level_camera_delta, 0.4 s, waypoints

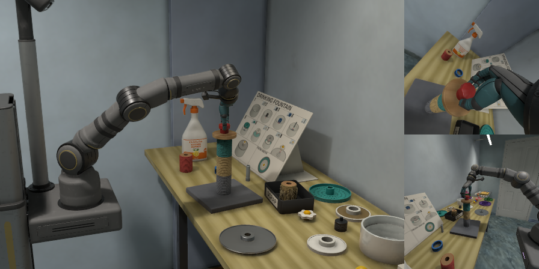R 77 449 1631, 1 100 0, 4 0 100, 35, tips 12 16 105, 18 64 106, 3 63 106. Base. Camera 722, 0 28 96, 100 0 0

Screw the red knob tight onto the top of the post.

R499500499500604500482t502518496i500487498m500493498 B500500500
